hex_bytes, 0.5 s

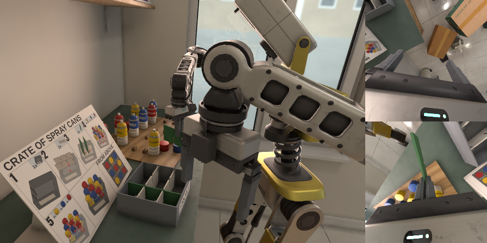R 9 416 877, 3 100 -2, -69 1 -72, 3. L 64 258 327, 0 100 0, 68 0 -73, 110. Base. Camera 566, 2 38 92, 100 -6 0

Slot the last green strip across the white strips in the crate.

A70D0B7B383C8323ABFFF800800800800800800000800800800
